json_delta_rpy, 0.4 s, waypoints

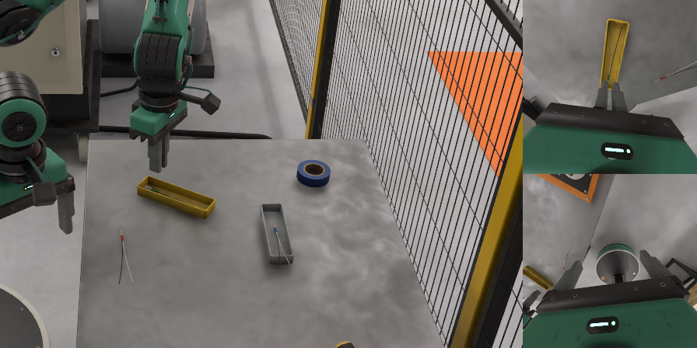R 590 -7 185, 0 0 -100, 0 -100 0, 110. L 428 337 73, 0 0 -100, 36 -93 0, 8. Camera 1409 -417 969, -56 58 -59, 67 73 8

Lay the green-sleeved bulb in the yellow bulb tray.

{"right": {"position": {"x": -0.1, "y": -0.1, "z": 0.1}, "rotation": {"roll": 0.1, "pitch": -0.1, "yaw": 0.0}}, "left": {"position": {"x": 1.1, "y": -0.4, "z": 63.3}, "rotation": {"roll": 0.3, "pitch": -0.1, "yaw": 0.0}, "grip": 0.63}}
